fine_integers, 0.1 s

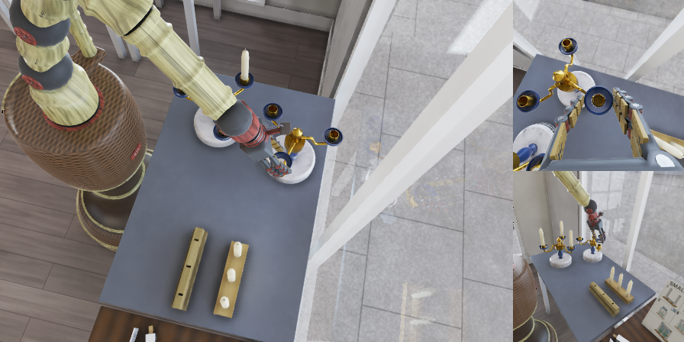R 688 63 243, 41 23 -88, 50 -87 0, 61. Camera 762 -411 1247, -11 38 -92, 92 39 5
68753,6293,24293,-28401,-7560,-7039,6112

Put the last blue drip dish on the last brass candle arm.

69078,6410,23885,-28378,-7656,-7156,5159
